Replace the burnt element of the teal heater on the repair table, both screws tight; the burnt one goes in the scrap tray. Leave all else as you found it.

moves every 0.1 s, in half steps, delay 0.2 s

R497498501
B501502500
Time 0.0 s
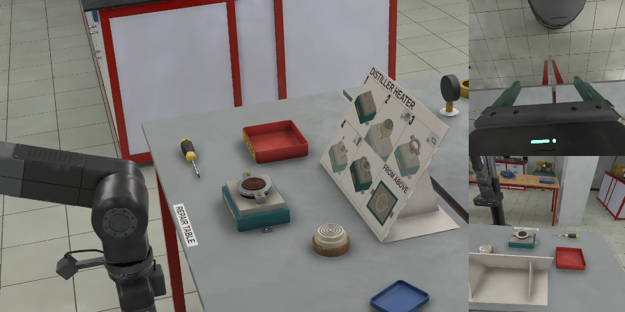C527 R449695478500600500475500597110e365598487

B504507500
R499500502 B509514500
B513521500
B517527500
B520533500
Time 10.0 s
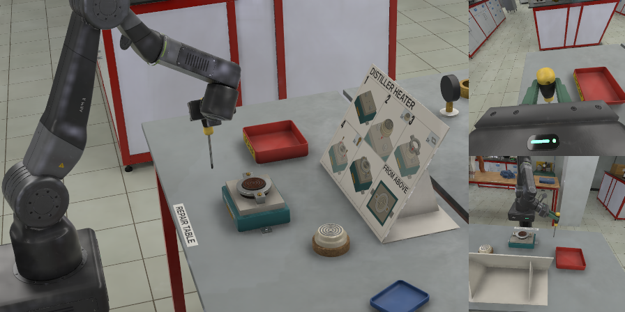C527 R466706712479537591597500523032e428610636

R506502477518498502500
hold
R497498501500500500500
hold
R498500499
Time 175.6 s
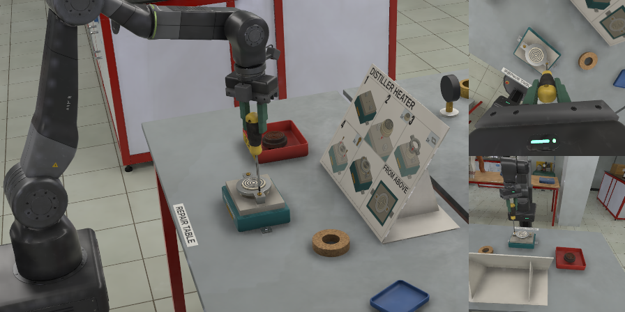C527 R496691650501600501597500474031e411601628

R497498498500388500500
R497498498500386500500
R497498498500386500500
R497498498500388500500
R497498498500388500500
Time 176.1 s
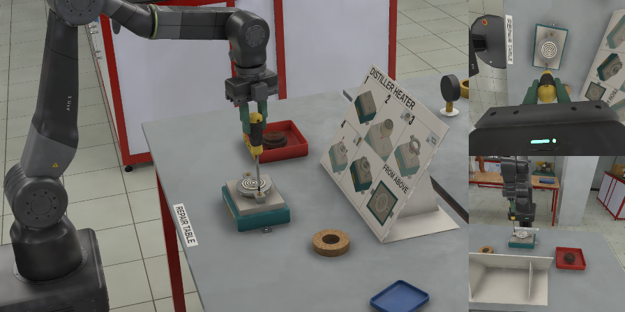C527 R495691650500600501576500565031e411601628

R498500499500386500500
R499500497501386498500
R499498497501386498500
R498498496498386499500
R498498499498388499500
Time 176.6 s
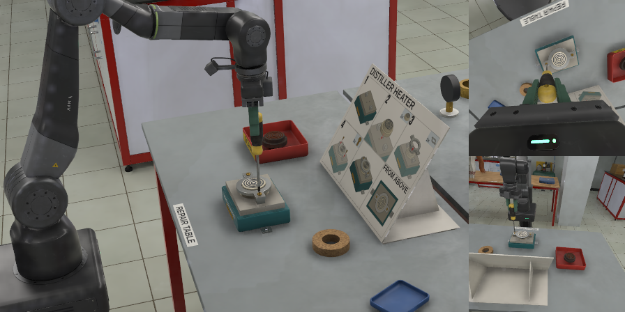C527 R495691650499600501469499595031e411601628

R498498499500388500500
R498498499500386500500
R499498497501386498500
R500498500501388498500
R500498500500388500500
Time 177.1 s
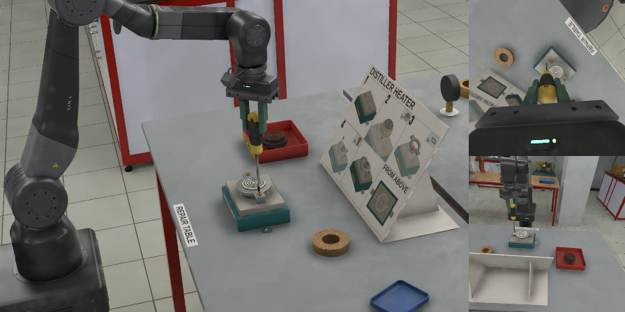C527 R496691650500600500402499519031e411601628

R500498500498386499500
R498500499501394498500
R498508499500434500500
R498514499500484500500
R497510501500544500500
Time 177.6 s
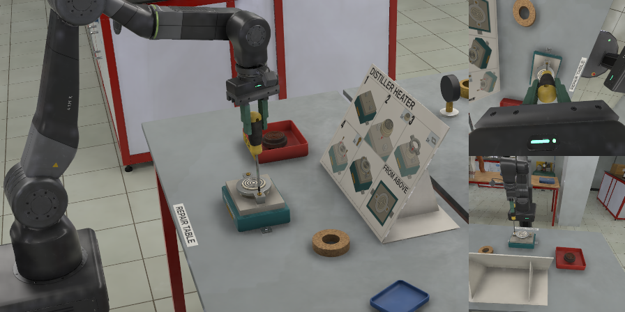C527 R496692650500600500419500442031e412601629

R496506499500590500500
R497506498500610500500
R497506498502616501500
R496506499502616501500
R497506501500616500500
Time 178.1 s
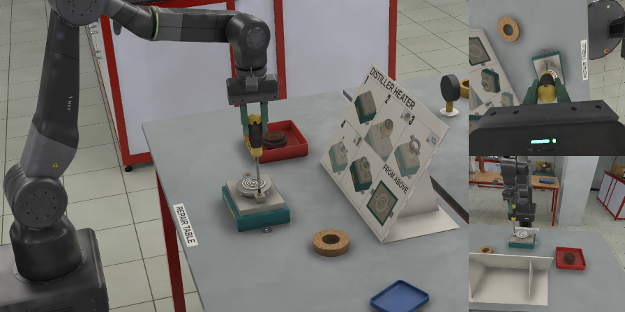C527 R496693649500600500401500513031e412601629

R497506501502616501500
R497506501502614501500
R497506501502614501500
R497506501502616501500
R499506502502616501500
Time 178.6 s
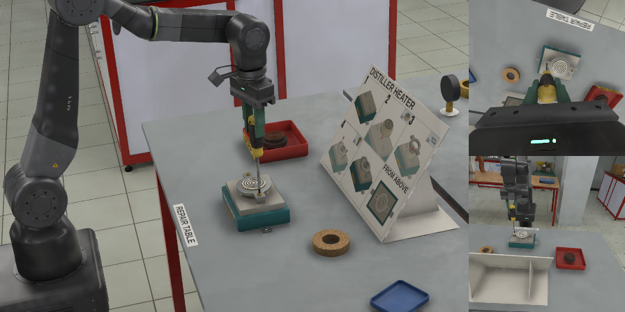C527 R495693650500600500463500593031e412601629

R499506502500616500500
R499506502500616500500
R499506502502616501500
R499506502502616501500
R499506502500614500500
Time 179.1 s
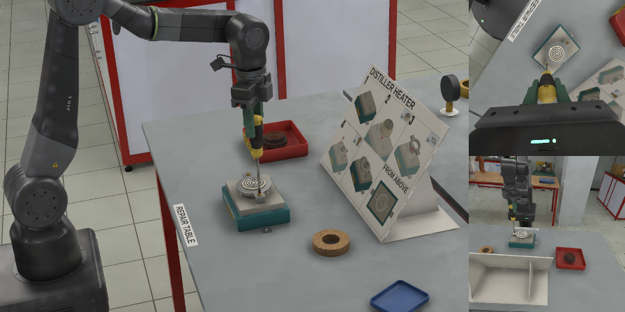C527 R495693650500600501565500576031e412601629

R499506502500614500500
R500506500502616501500
R500506500502616501500
R498506499500616500500
R498506499500616500500
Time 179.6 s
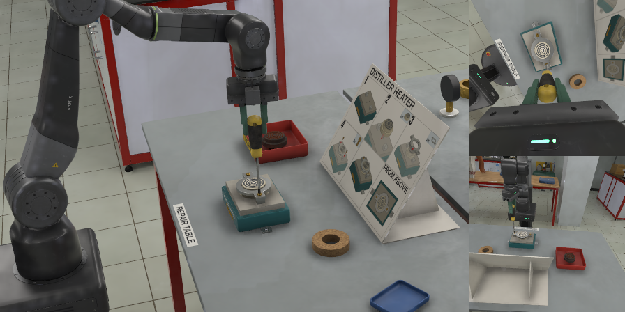C527 R496693650500600501598500480031e412601629

R498506499500608500500
R498506499500568500500
hold
R498506499500506500500
hold
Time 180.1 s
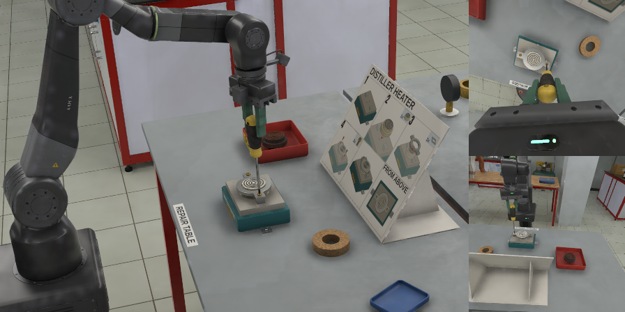C527 R496693650501600500561500420031e412601629

hold
R498496499
R497488501500494500500
R497486501500454500500
R497490501500410500500
R498498499500390500500
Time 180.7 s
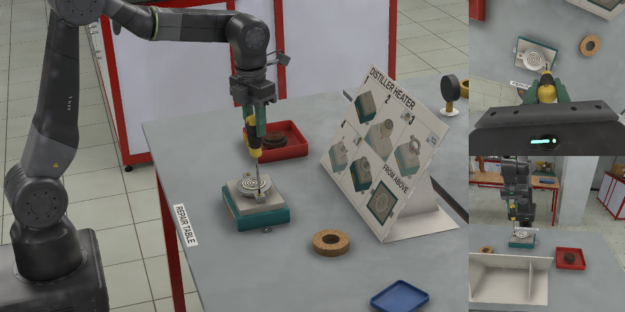C527 R496692650501600500565500424031e411601629

R497500498500388500500
R496498499500388500500
R496496499500386500500
R497498498500386500500
R497498498500388500500
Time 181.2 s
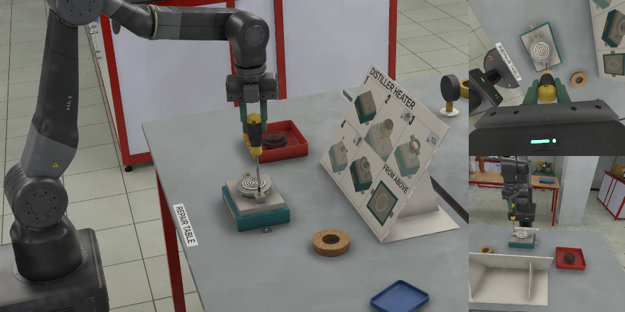C527 R496692650500600501599500516031e411601628

R497498498500388500500
R497498498500386500500
R499498497500386500500
R499498497500386500500
R499500497500386500500
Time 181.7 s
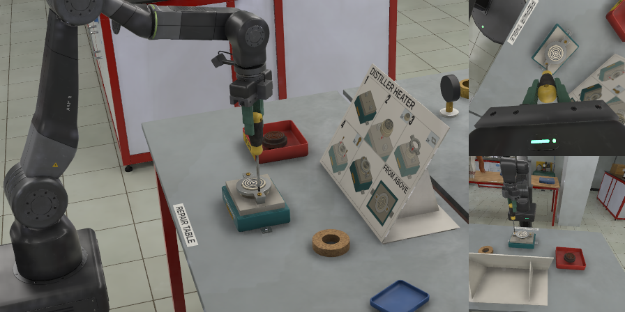C527 R495692650499600501533499594031e411601628

R498500499501388498500
R498498499501388498500
R498498496498386499500
R499498497498386499500
R500498500500388500500
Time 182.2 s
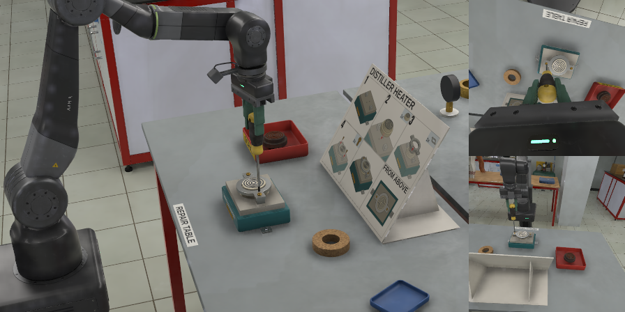C527 R495692650499600501433499574031e411601628

R500498500500388500500
R498498499501386498500
R498498499501386498500
R498500499500394500500
R500508500500434500500
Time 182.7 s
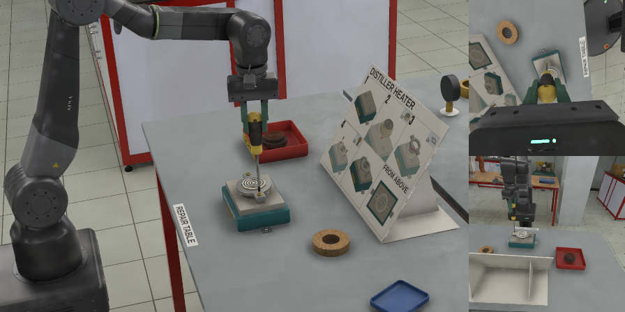C527 R496692650500600500406500466031e411601628

R498516499500486500500
R497512498500546500500
R496508499500594500500
R496508499500616500500
R497508501502620501500
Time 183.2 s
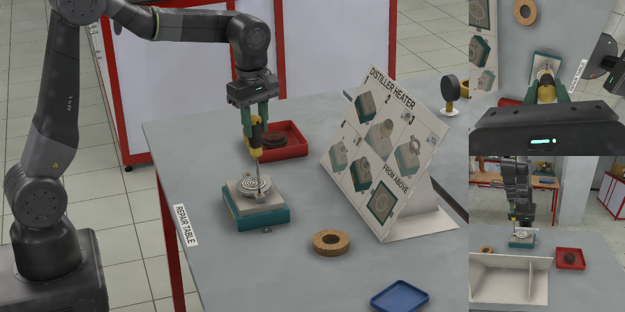C527 R496693650500600500404500472031e412601629

R498508499502620501500
R497508501502620501500
R497508501502622501500
R497508501502622501500
R497508501502622501500
